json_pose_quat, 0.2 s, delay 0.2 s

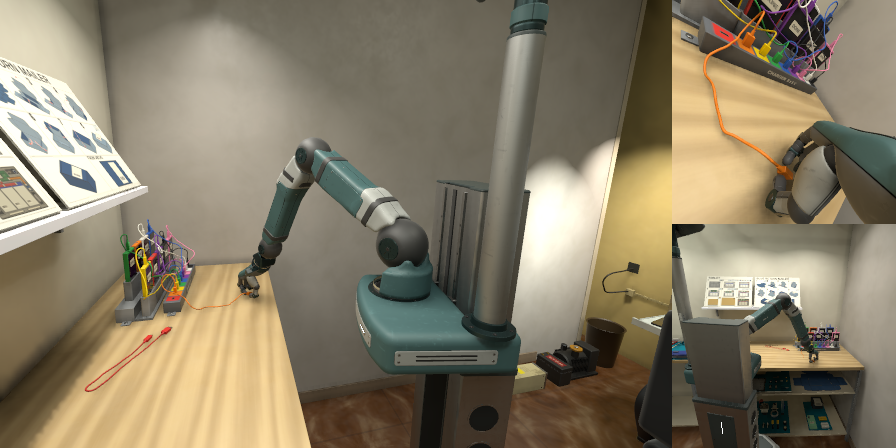R 487 -421 -3, -2 -4 -100, 74 -68 1, 9, tips 17 30 107, 18 63 108, 7 44 70. Base. Camera 251 696 501, -6 -98 -20, -100 6 3
{"arm": {"position": [0.487, -0.421, -0.003], "rotation": [0.013, 0.916, 0.402, -0.018], "gripper": 0.009, "thumb": [0.017, 0.030, 0.107], "index": [0.018, 0.063, 0.108], "middle": [0.007, 0.044, 0.070]}, "base": [0.000, 0.000, 0.000]}

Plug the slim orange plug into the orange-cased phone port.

{"arm": {"position": [0.484, -0.418, 0.012], "gripper": 0.011, "thumb": [0.017, 0.028, 0.106], "index": [0.017, 0.066, 0.108], "middle": [0.007, 0.044, 0.074]}}
